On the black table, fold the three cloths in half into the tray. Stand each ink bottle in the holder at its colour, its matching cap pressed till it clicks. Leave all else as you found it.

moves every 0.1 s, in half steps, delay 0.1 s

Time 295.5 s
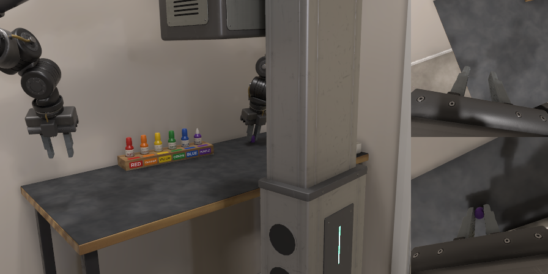C514 R540605658485594531589500545018e588491624 L405576516498593537600500507038e385496433

R494456497
R491456495500498500500
R481456491500496500500
R470454486500494500500
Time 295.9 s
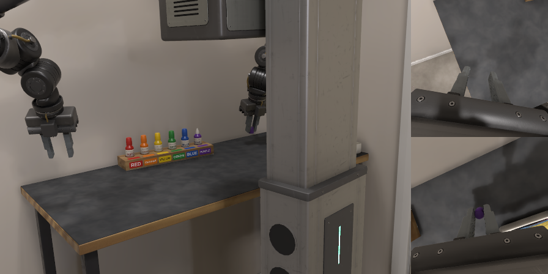C514 R538596657484594531589500545018e591485625 L405576516498593537600500507038e385496433

R454454479499492499500
R445456474499490499500
R439462472500488500500e465482511
R435466470500488500500
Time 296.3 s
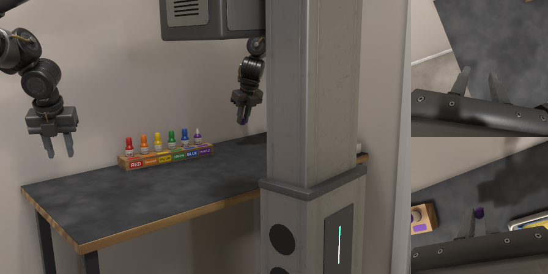C514 R528586653483594529586500551018e589481626 L405576516498593537600500507038e385496433

R438472470500488500500
R438476470500488500500
R438480470500486500500
R436480472500486500500
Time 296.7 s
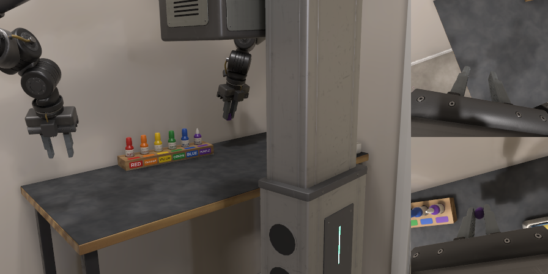C514 R515581647480594528581500558018e581478628 L405576516498593537600500507038e385497433

R435484470500486500500e449494505
R436488469500486500500e445494504
R439492469500488500500
R442496471500490500500
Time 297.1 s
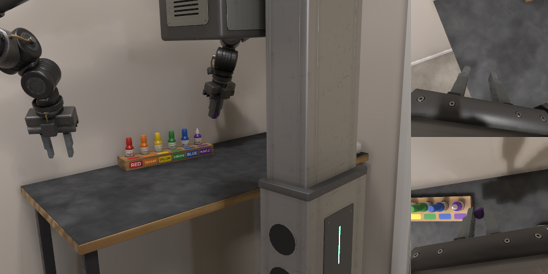C514 R502578641478594526575500566018e571478629 L405576516498593537600500507038e385496433

R445502474500490500500
R449508475500490500500
R458514481
R470518486500496500500
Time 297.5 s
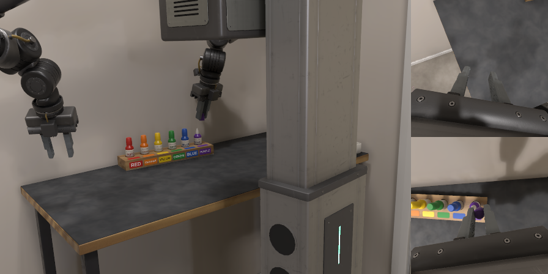C514 R491578635476594524570500571018e561479629 L405576516498593537600500507038e385497433

R484524491
R493526496
R497518500
R500508500
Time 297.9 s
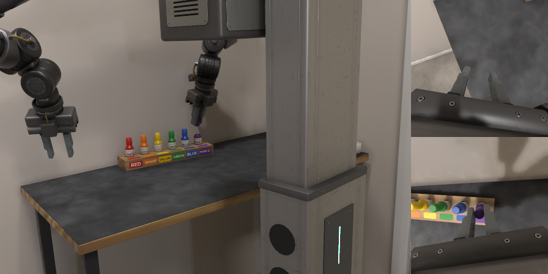C514 R487583634476594524569500572018e556483628 L405576516498593537600500507038e385497433

hold
hold
R501502499
R503506500e497498500
R503510500
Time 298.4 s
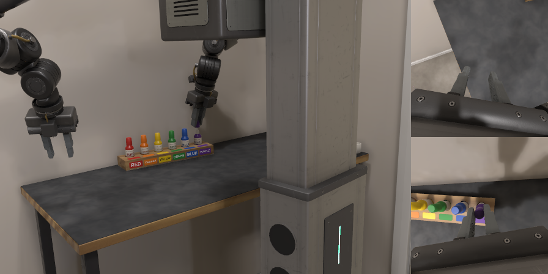C514 R488584634476594524569500572018e556484627 L405576516498593537600500507038e385497433

R500512500
R501516499
R500514500
R500512500
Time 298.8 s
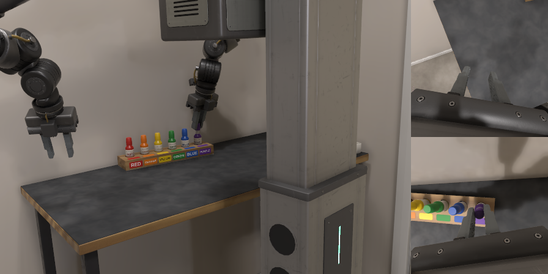C514 R488587634476594524569500572018e555485627 L405576516498593537600500507038e385497433

R500510500
R500510500
R500508500
R500508500
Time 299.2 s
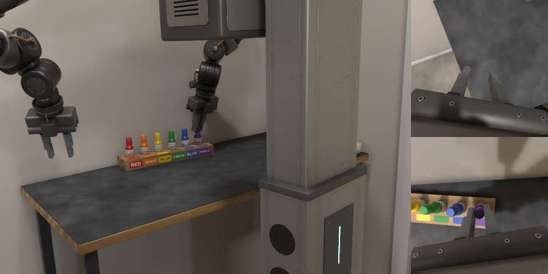C514 R488589634476594524569500572018e555486627 L405576516498593537600500507038e385497433

R500506500
R500508500
R500510500
R500514500
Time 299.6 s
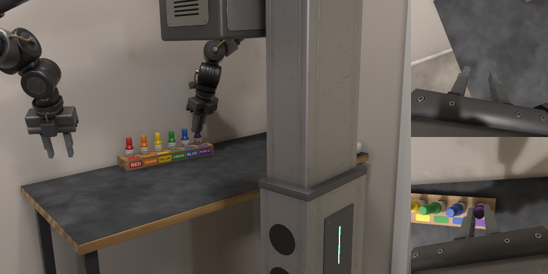C514 R488590634475594524569500572018e554487626 L405576516498593537600500507038e385496433

R501516501
R501520501
R501522501
R501526501
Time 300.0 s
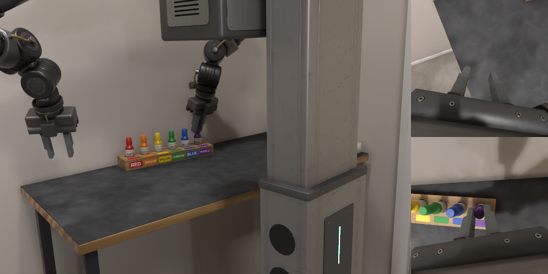C514 R487590634475594525569500572018e554487626 L405576515498593537600500507038e385497433

R501528501
hold
hold
R501520501
R503512500
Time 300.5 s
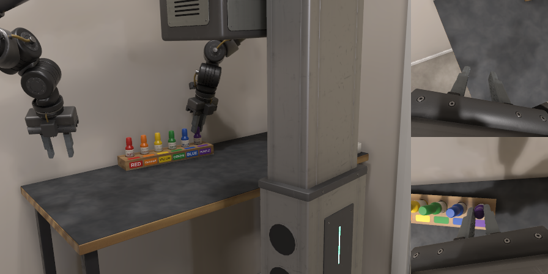C514 R487590634475594525569499572018e554488626 L405576515498593537600500507038e385497433

R503504500
R503498500
R501494499
R501492499
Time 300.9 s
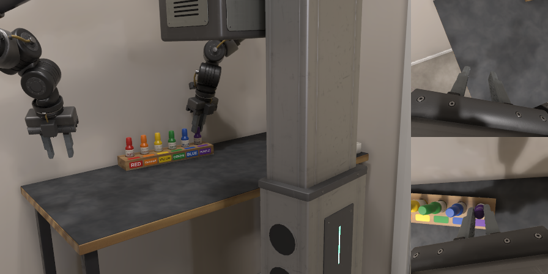C514 R488590634476594524569500572018e555487626 L405576516498593537600500507038e385497433

hold
hold
hold
R500504500
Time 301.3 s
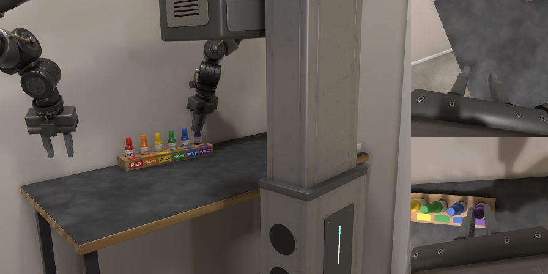C514 R488589634476594524569500572018e555487627 L405576516498593537600500507038e385496433

R500508500500500500514
Re497498500
hold
R500500500
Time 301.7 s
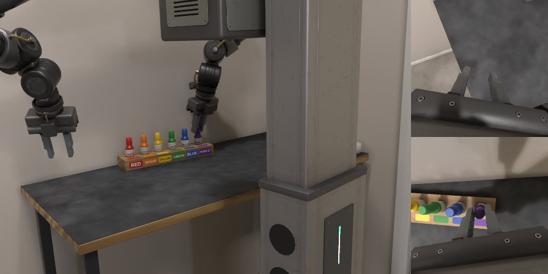C514 R488590634476594524569500572029e555487626 L405576516498593537600500507038e385496433

hold
hold
R503492497
R504482496
R508470494
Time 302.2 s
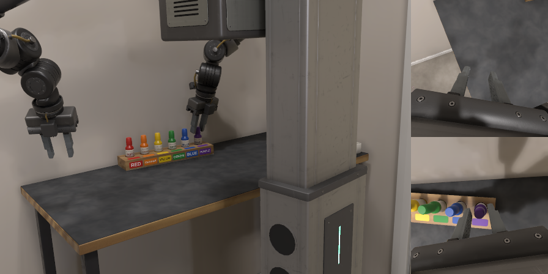C514 R488589633476594524569500572032e555487626 L405576516498593537600500507038e385497433

R511466491
R512460490
R512456487
R516460477499500499500e512470508
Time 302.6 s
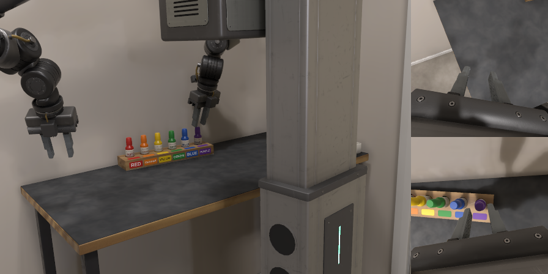C514 R490582632476594524569500572032e558483628 L405576516498593537600500507038e385497433

R520464464497500497508
R521470454497500497500
R520476448497500497518
R520482448496500496500
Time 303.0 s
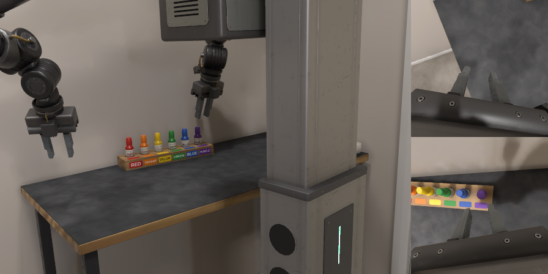C514 R493574625476595523569500572038e560478629 L405576516498593537600500507038e385497433

R518484448496500496510
R515486451
R512490451499500499500
R511494453497500497500e477494498
